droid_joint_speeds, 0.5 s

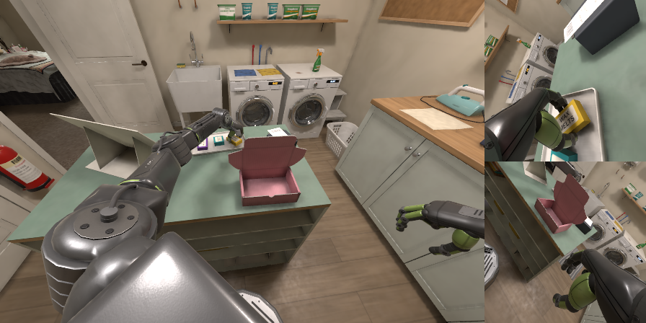R joints 54 49 -37 104 87 -85 -25, 466 -195 1017, -1 -1 -100, 38 93 -2, 49, tips 15 15 125, 24 79 125, 6 79 125, -10 40 66, -22 39 59. L joints 62 46 -52 40 65 -46 -24, 647 530 882, 4 26 -96, -99 14 -1, 45, tips 15 -15 124, 24 -74 125, 6 -74 125, -10 -42 56, -22 -42 51. Torso joints 445. Base. Head 37 44. Camera 90 51 1418, 57 43 -70, 60 -80 0

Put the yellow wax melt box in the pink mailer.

[0.00, 0.00, 0.00, 0.00, 0.00, 0.00, 0.00, 0.48, 0.000, 0.000, 0.000, 0.000, 0.000, 0.000, 0.000, 0.000, 0.000, 0.000, 0.000, 0.000, 0.000, 0.000, 0.000, 0.12, 0.08, 0.00, 0.15, -0.04, -0.18, 0.08, 0.69, 0.000, 0.000, 0.000, 0.000, 0.000, 0.000, 0.000, 0.000, 0.000, 0.000, 0.000, 0.000, 0.000, 0.000, 0.000, 0.000, 0.000, 0.000, 0.000, 0.00, 0.00]
